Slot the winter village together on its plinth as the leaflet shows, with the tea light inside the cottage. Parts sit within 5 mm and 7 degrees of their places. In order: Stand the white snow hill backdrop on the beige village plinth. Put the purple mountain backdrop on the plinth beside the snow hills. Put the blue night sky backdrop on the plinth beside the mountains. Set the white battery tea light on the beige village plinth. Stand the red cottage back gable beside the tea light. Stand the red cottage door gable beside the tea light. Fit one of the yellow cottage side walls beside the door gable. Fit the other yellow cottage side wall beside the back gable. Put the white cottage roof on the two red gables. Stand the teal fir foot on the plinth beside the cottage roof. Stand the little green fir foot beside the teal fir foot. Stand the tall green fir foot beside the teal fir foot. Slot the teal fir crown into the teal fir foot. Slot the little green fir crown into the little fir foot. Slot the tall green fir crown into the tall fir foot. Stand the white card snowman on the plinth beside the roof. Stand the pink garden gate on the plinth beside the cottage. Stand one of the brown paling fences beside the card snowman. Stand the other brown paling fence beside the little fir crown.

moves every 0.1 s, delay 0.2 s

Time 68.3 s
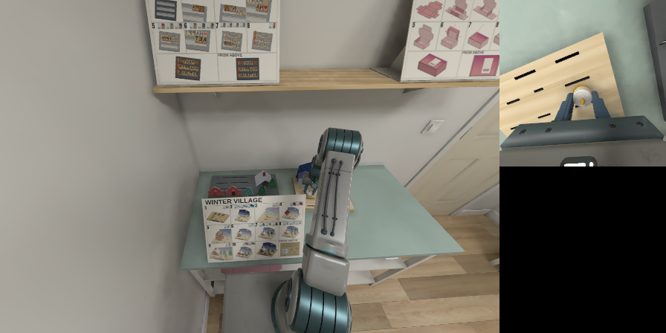C543 R588694397500600500405500532033e563571342 E497543

R501507500
R500506500
R500503500
hold
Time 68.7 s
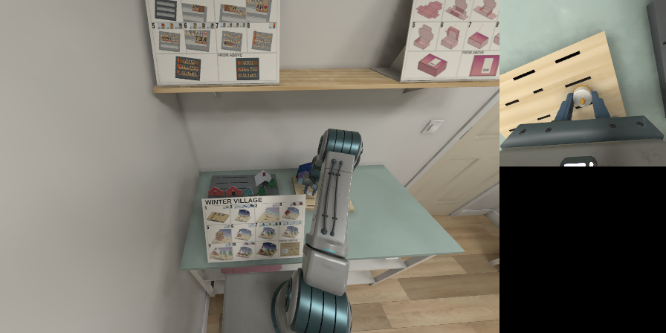C543 R588696397500600500405500532033e564572343 E497543

hold
R500501500500500500517
hold
hold
hold
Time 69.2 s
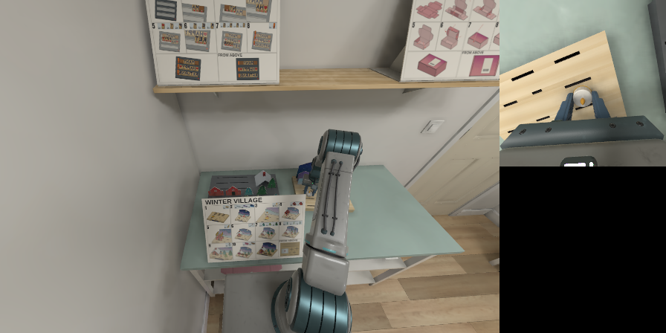C543 R588697397500600500405500532051e564572343 E497543

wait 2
R500488500
R499476500500501500500
R490464500500502500500
R477462500500504500500
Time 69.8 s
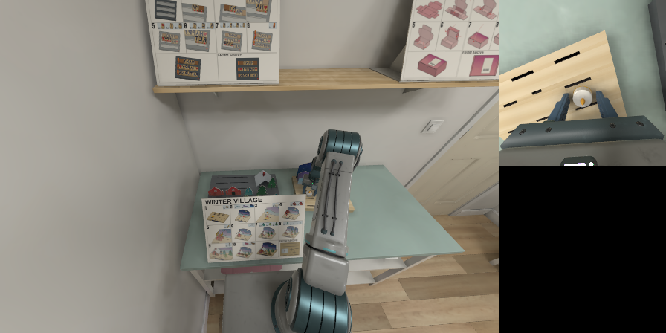C543 R588694397500600500405500532050e563569341 E497543

R461471501500509500500
R449485500500514500500
R443494500499516500500
R442495500499516500500
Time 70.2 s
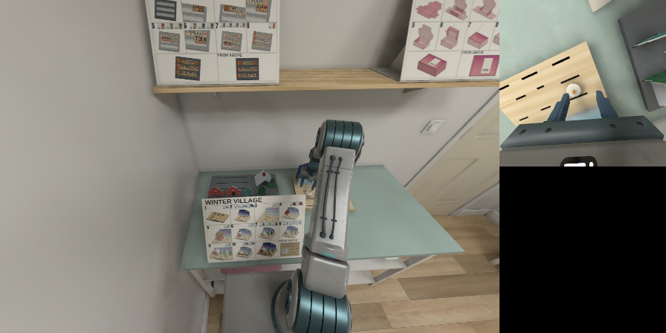C543 R577681398500600500409500541050e552560338 E497543

R442495500500516500500
R442496500500515500500
R441496501500515501500
R442496500500515501500
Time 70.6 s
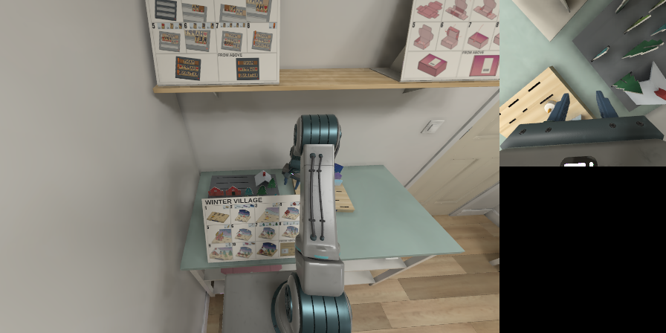C543 R553679398500600500421500561050e536557337 E497543

R442495500500515500500
R442495500500515500500
R442496500500515500500
R443496500500515500500
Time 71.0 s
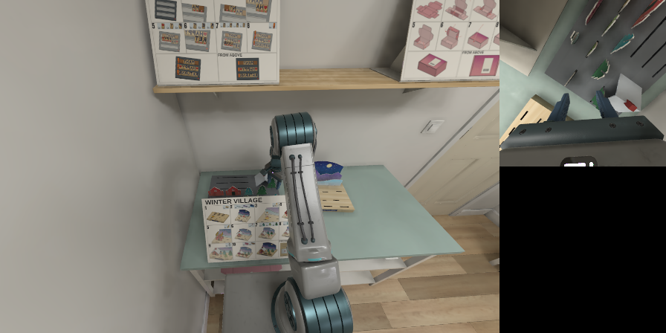C543 R529677399500600500436500577050e521557335 E497543

R443495501500515500500
R442495500500515500500
R442496500500515501500
R443496500500514500500
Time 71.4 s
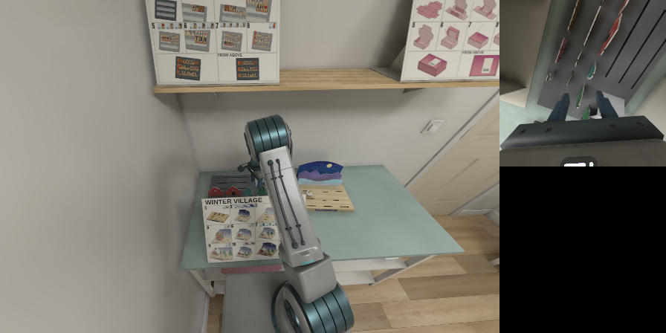C543 R506675399500600500454500589050e506559332 E497543

R443496501500515500500
R442495501500515500500
R442495500500515501500
R444496500500515500500
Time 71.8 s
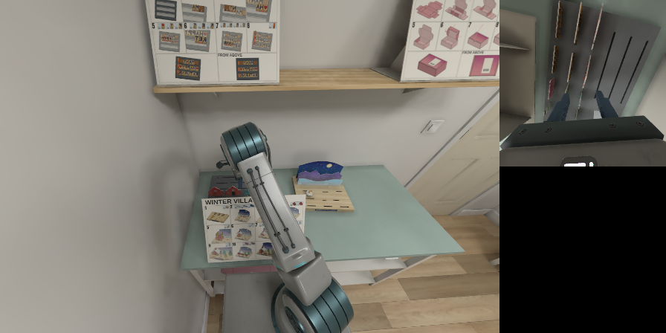C543 R485674400500600500471500596050e496562330 E497543

R447501500500514500500
R453508500500512500500
R471515501500507500500
R489519500
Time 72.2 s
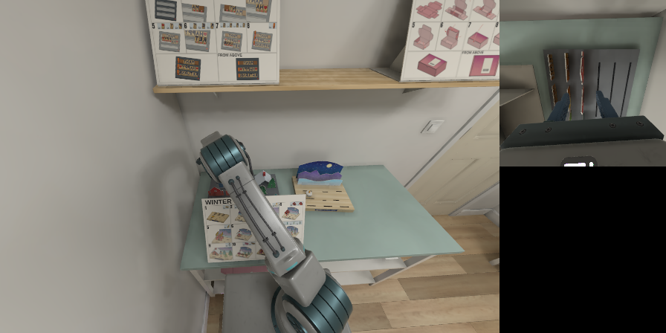C543 R459673400500600499494501600050e482572327 E497543

R499513500501501501500
R501505500
R500500500
hold
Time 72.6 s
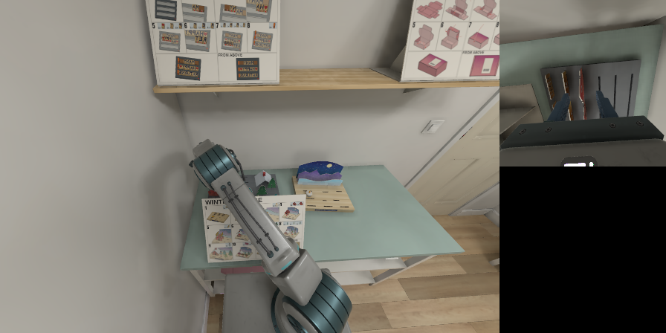C543 R454679400500600500499500600050e480576328 E497543

hold
R501508500500500500472
R502517500
R502520500
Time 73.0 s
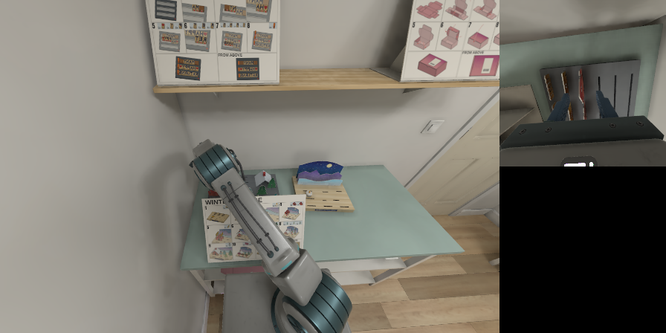C543 R454680400500600500499500600050e480576328 E497543

R501515500
R500508500
hold
hold
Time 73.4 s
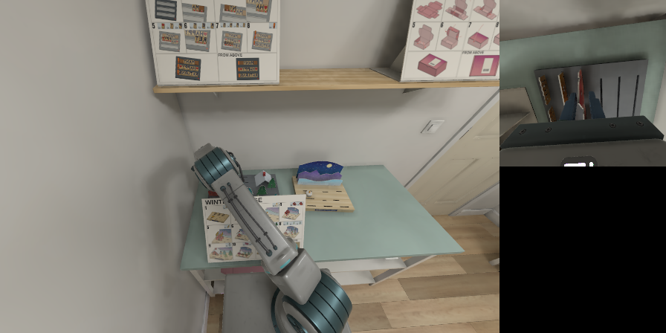C543 R455686400500600500499500600022e479580330 E497543

hold
R501500500500499500478
hold
R500500500500500500500
hold
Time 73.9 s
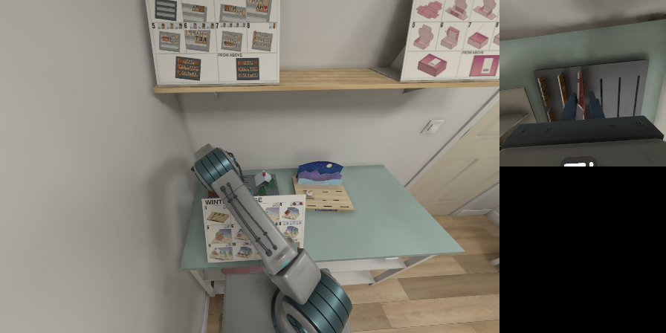C543 R455686400500600500498500600001e479580330 E497543

hold
hold
R500489500
R500477500
R501462500
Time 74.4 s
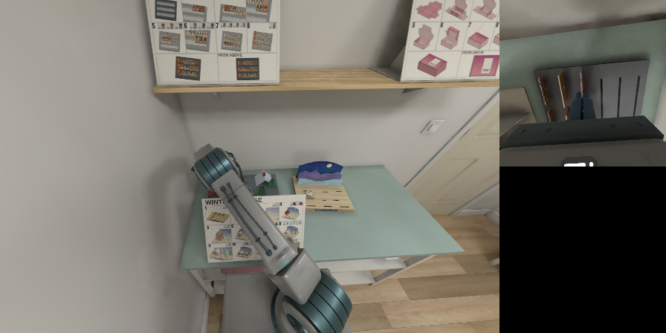C543 R455686400500600500498500600001e479579330 E497543

R503453500
R510448500
R519450500
R533460501
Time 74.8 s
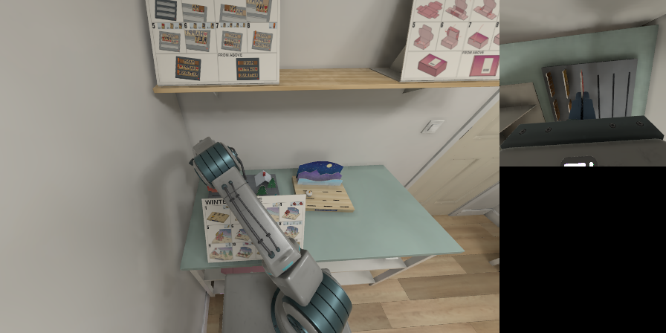C543 R455670400500600500498500600001e483569325 E497543

R543471502499501500500
R551484503
R555491503500501500500
R556496502
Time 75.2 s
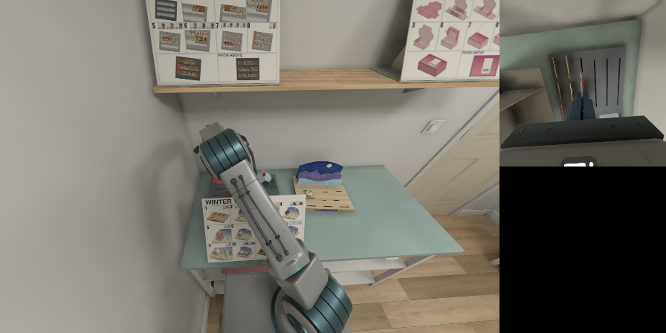C543 R469655401500600500499500600001e491558323 E497543

R556497502500501500500
R555499502
R555500503500501499500
R556500502500501499500
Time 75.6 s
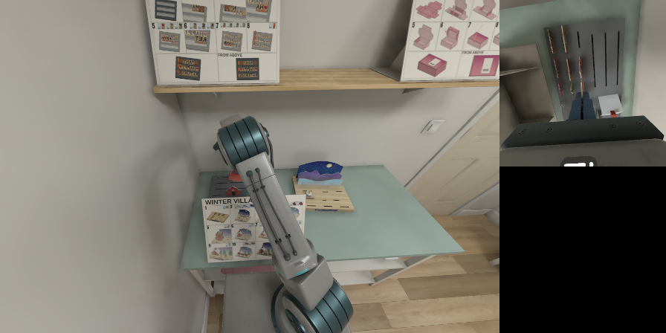C543 R492653401499600500500500600001e502552324 E497543

R556501502
R556503503500501500500
R555505503
R555506502500501500500
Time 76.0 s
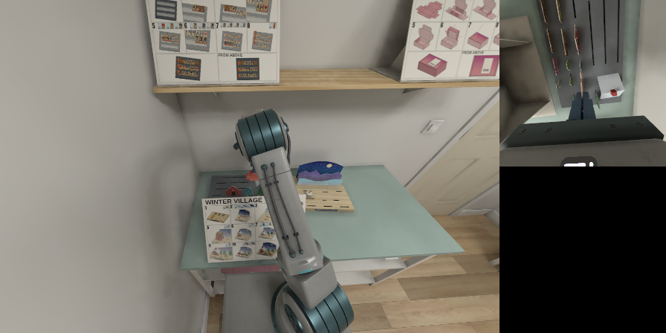C543 R515654402500600500501500600001e511550326 E497543

R555507502
R555509502500501500500
R554510503
R554511502500501500500
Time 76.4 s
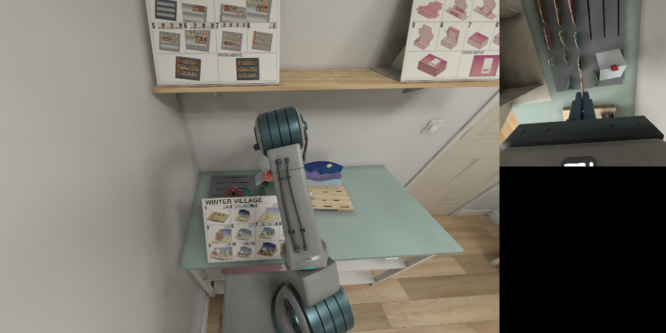C543 R538656403500600500502500600001e521551330 E497543

R554512502
R554513502500501500500
R554513503
R554513502500501500500
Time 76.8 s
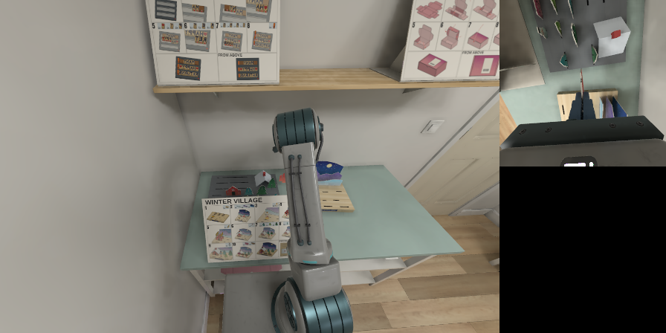C543 R560661403499600500504500600001e533555335 E497543

R552515502
R545522502501501500500
R535529502
R519529501
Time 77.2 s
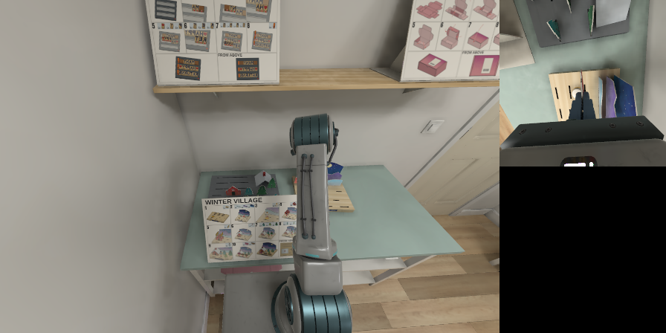C543 R581667404499600500505500600001e545562341 E497543

R507523500
R500513500
hold
hold
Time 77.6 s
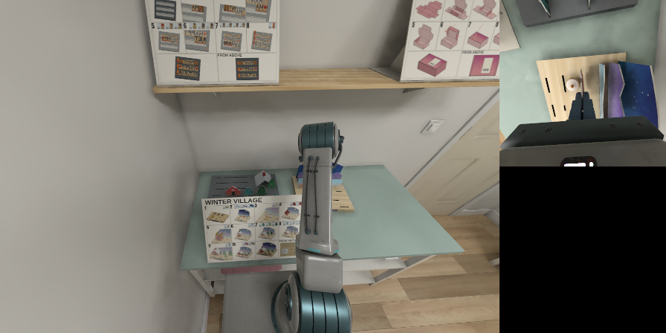C543 R589678404499600500505500600001e549568344 E497543

hold
hold
R501502499
R501505499
R501507499
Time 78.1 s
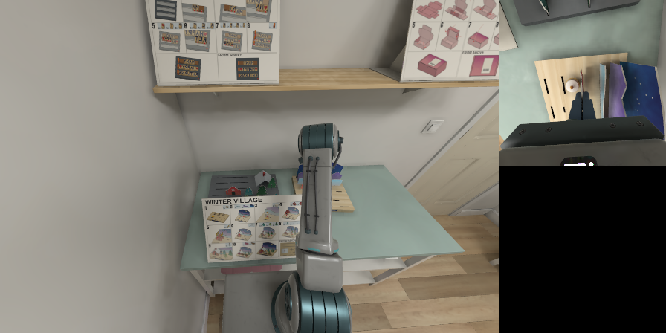C543 R589678404499600500505500600001e549568344 E497543

R500507500
R500507500
R500507500
R500507500
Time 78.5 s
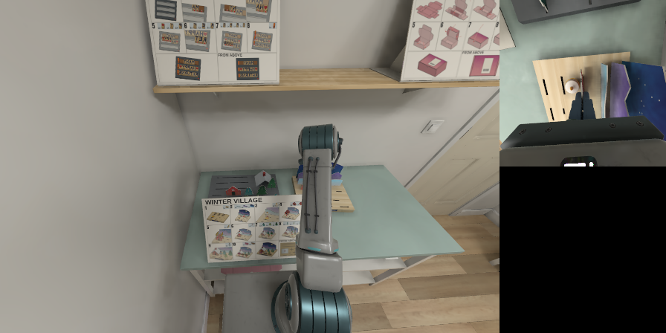C543 R589681404499600500505500600001e549570345 E497543

R500507500
hold
hold
R500503500500500500521
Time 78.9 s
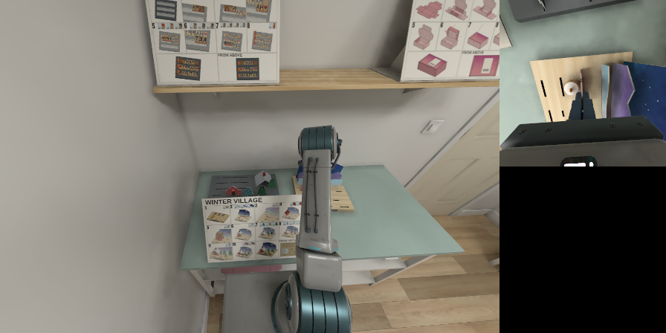C543 R589683404499600501505499600001e550571346 E497543

hold
hold
hold
hold
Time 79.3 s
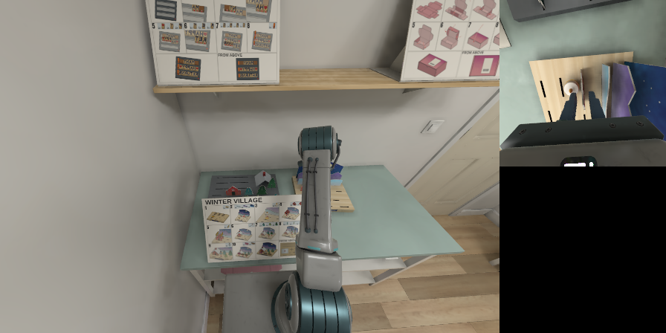C543 R589684404499600500505500600022e550571346 E497543

hold
hold
R500489500
R500477500
R499462500
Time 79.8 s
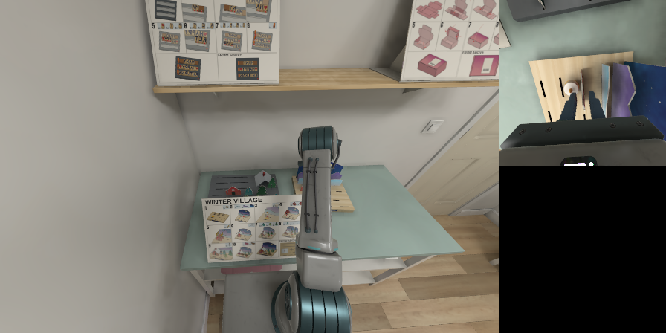C543 R589684404499600500505500600022e550570345 E497543

R495454499
R481454499
R467463498499499500500
R454480499
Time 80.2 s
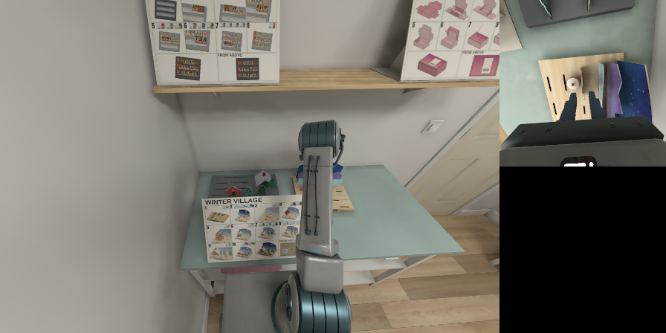C543 R587668404499600501505499600022e546561340 E497543

R448495498e469490492
R444504498500499501500e468493494
R444505498e470495494
R445506498500499500500
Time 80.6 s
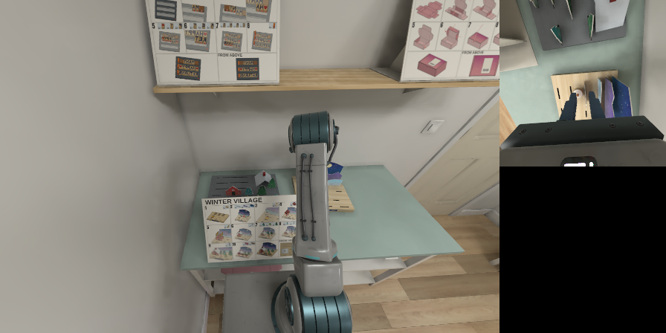C543 R568661403499600500504500600022e533555336 E497543

R445506497500499500500
R444506498500498500500
R444505497
R445506498
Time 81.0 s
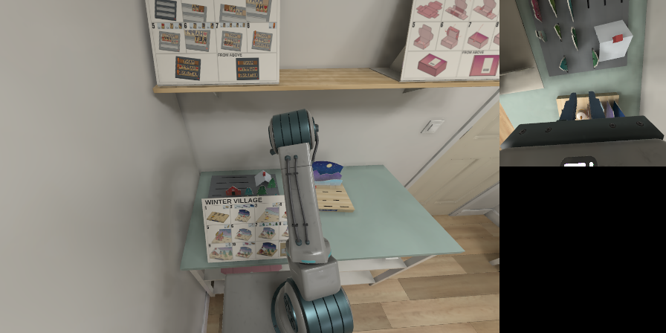C543 R546663402499600500503500600022e522554333 E497543

R445506498500499500500
R445506498
R444506497500499500500
R444506497
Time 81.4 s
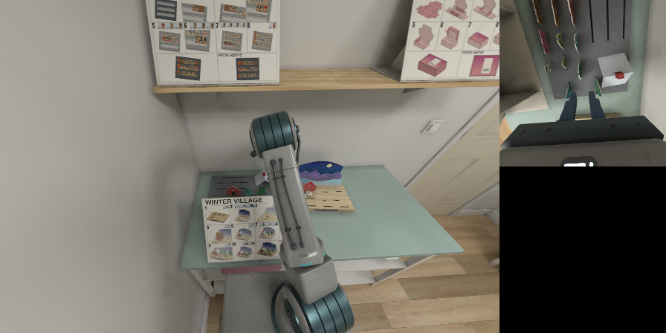C543 R523666402499600500501500600022e511555331 E497543

R445506497499499500500
R445505498499499500500
R446506498
R449511498500499500500
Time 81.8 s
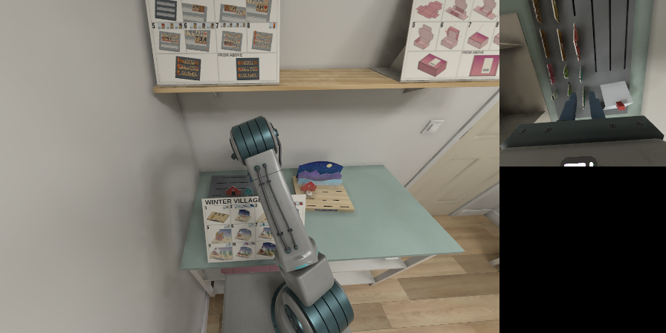C543 R503668401500600500500500600022e502558330 E497543

R457516498
R474520499500499501500
R490520500
R500513500
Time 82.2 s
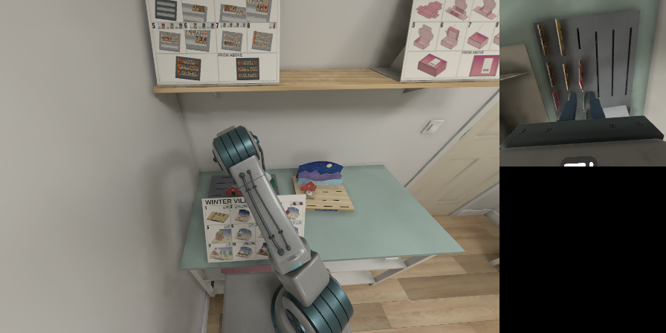C543 R481673401500600499499501600022e491565329 E497543

hold
hold
hold
hold
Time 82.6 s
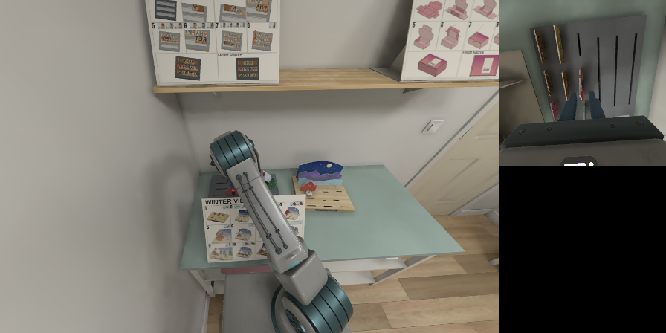C543 R480678401499600499498501600022e491567330 E497543

hold
R500506500
R500512500
R500516500
R501514500
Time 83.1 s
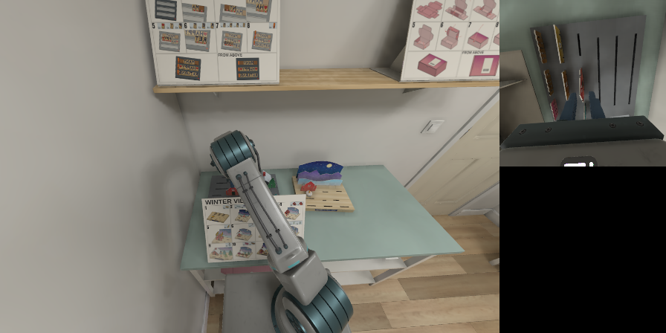C543 R479679401499600499498501600022e491568331 E497543

R501512500
R500510500
hold
R500502499
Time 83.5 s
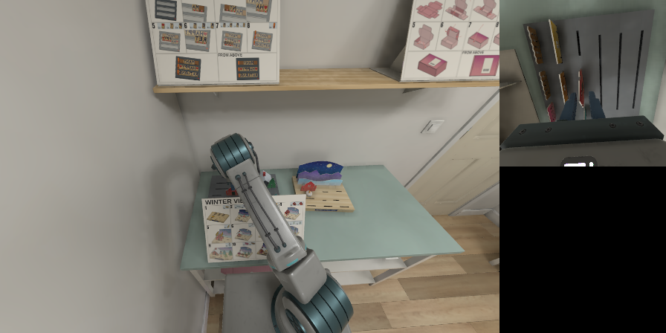C543 R480685401499600499498501600022e490571333 E497543

hold
R500500500
R500500501500500500478
R500500500
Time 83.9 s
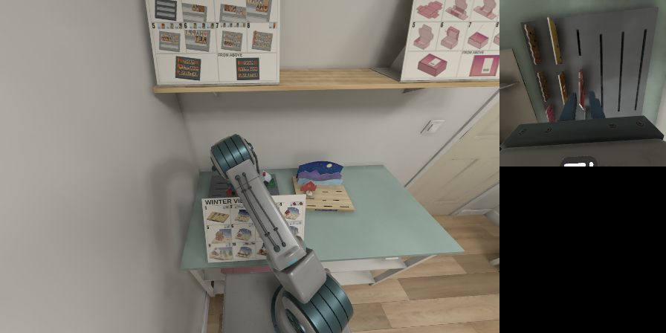C543 R480686401499600499498501600022e490571333 E497543

hold
hold
hold
hold
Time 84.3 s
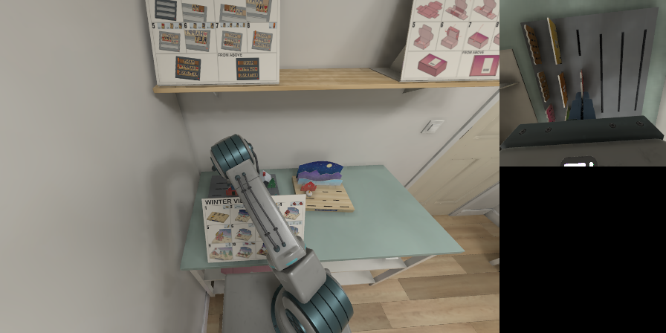C543 R480686401499600499498501600001e490571333 E497543

R500489500
R501476500
R504461498
R511454496
R525459491
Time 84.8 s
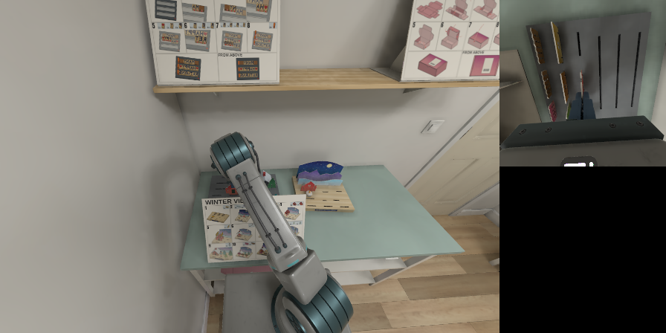C543 R480677400499600500498500600001e491566330 E497543

R539469487500501500500
R549480483
R552487482
R553492482500501499500
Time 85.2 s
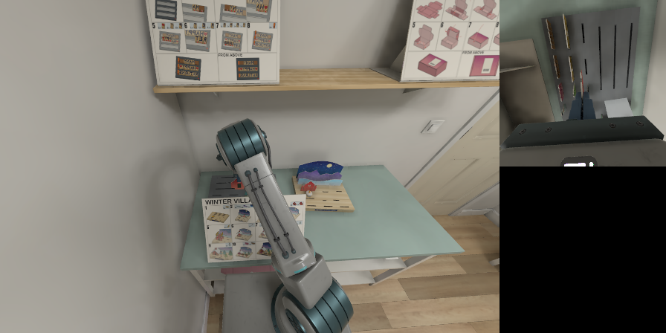C543 R494664395499600500499500600001e499554324 E497543

R553493482
R554493484500501500500
R555494487
R556497490499501500500
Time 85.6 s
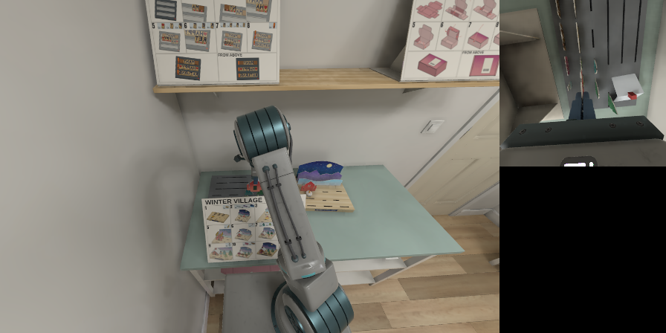C543 R516661388499600500500500600001e510545320 E497543

R556499492499501500500
R556501496500502500500
R557503499
R556505502
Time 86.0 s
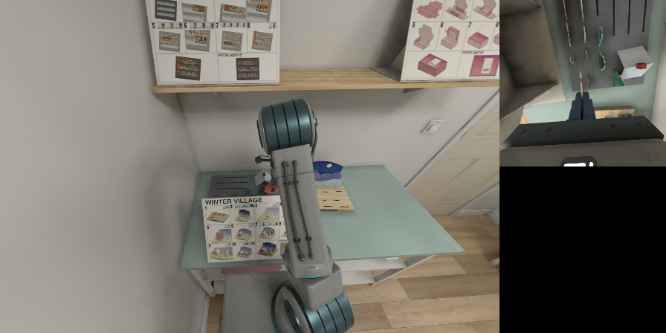C543 R539660384499600500502500600001e521543320 E497543

R556507505500501500500
R555509508
R555510510
R555511511500501499500
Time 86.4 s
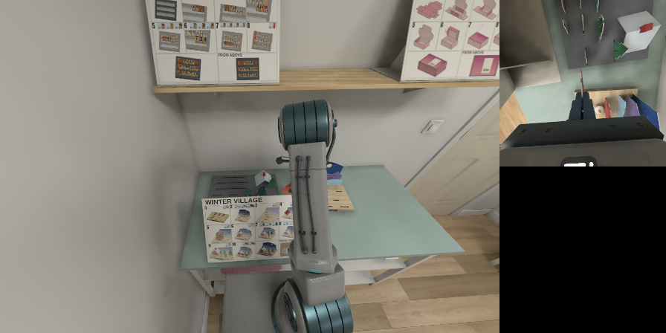C543 R562663386498600500503500600001e532546326 E497543

R554513510
R547520509500501500500
R537527507501501500500
R521528505
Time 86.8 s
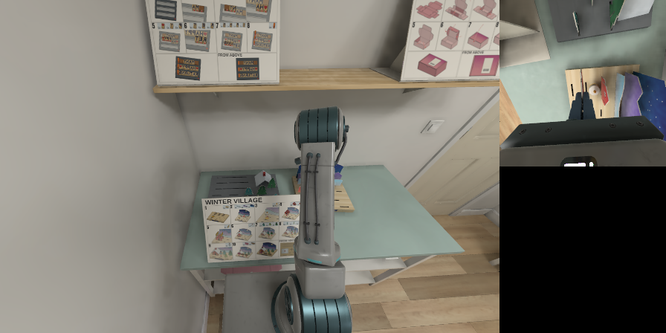C543 R583669389499600500504500600001e544554334 E497543

R507523502
R500513500
hold
hold
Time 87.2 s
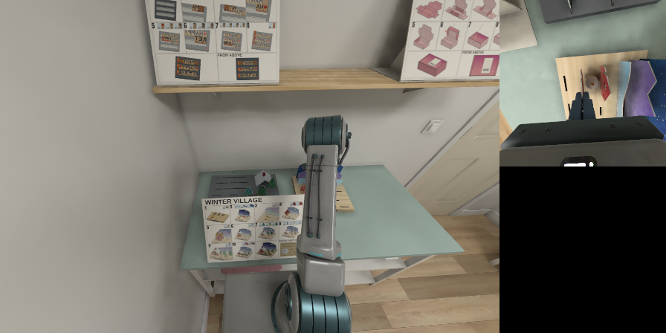C543 R589678390499600500505500600001e548560339 E497543

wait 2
R499503500
R499506499
R499507499
R500506499
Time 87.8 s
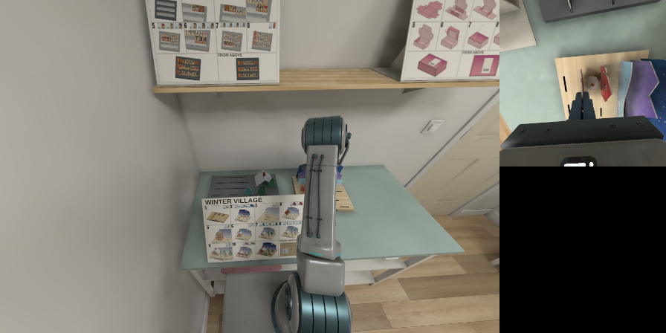C543 R588679390499600501505499600001e548561339 E497543

R500506500
R500507500
R500507500
R500507500
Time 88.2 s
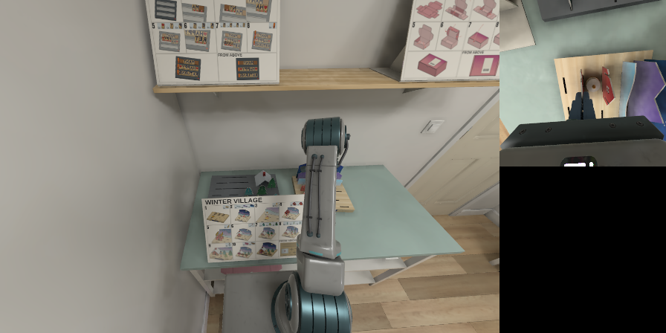C543 R588682390499600501505500600001e549562340 E497543

hold
hold
R500503500500500500521
hold
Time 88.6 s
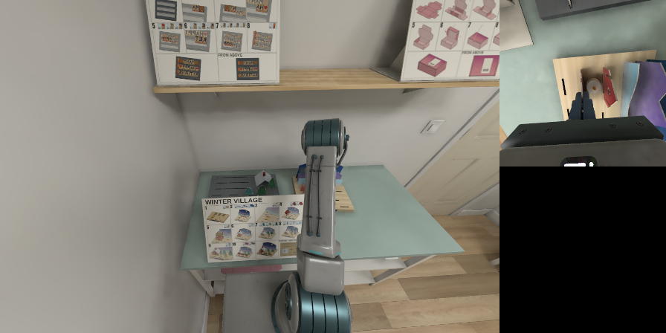C543 R588683390499600501505499600001e549563341 E497543

hold
hold
R500499500
hold
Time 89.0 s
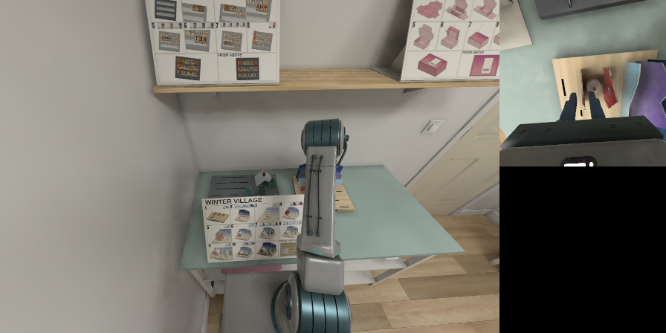C543 R588684390499600501505499600022e549563341 E497543

hold
R500489500
R500477500
R498462500
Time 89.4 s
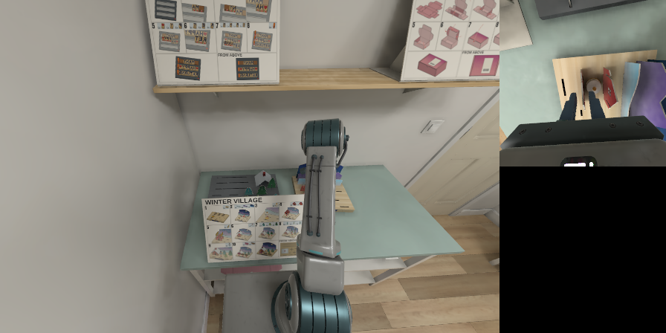C543 R588684390499600501505499600022e549562340 E497543

R494454499
R481457499
R465468499
R452486499499499500500
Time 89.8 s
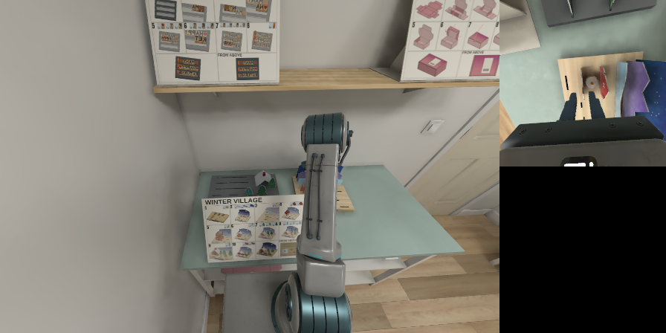C543 R587668390499600501505499600022e544553333 E497543

R447501499
R446510499499499501500
R446511499500499501500
R445511498500499500500
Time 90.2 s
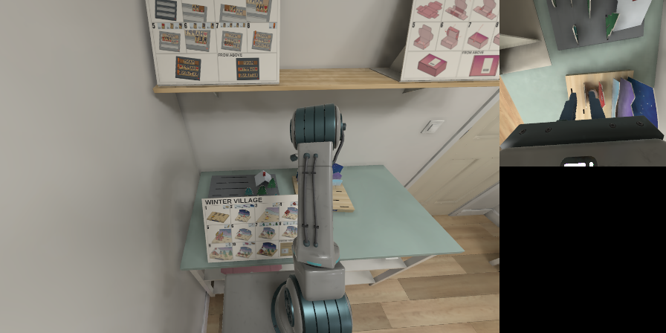C543 R567663390499600500504500600022e533549330 E497543

R445512498500499500500
R445512499500499500500
R446512499500499500500
R445511498500498500500
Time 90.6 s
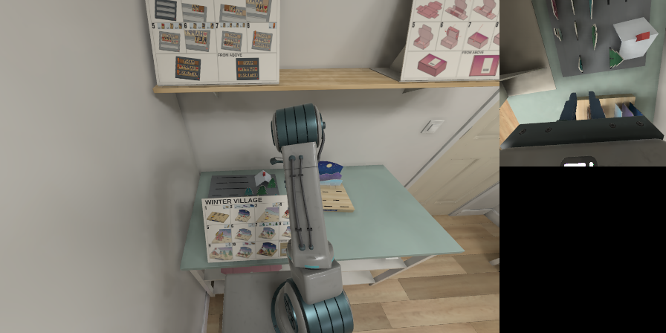C543 R545668390499600500503500600022e523549329 E497543

R445512498
R446512499500499500500
R446511499
R446511498500499500500
